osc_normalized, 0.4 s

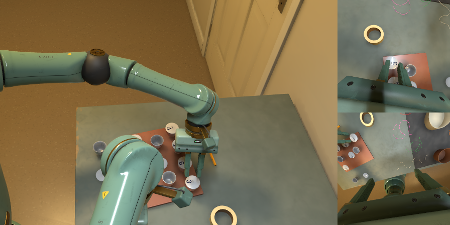R 466 -94 280, 0 0 -100, 0 -100 0, 110. L 636 110 83, -4 -48 -88, -100 10 -1, 22. Camera 463 -356 951, 11 61 -79, 99 -8 8

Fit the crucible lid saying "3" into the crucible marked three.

[0.000, 0.000, 0.000, 0.000, 0.000, 0.000, -1.00, -0.334, 0.047, 0.287, -0.003, 0.014, 0.003, 0.60]
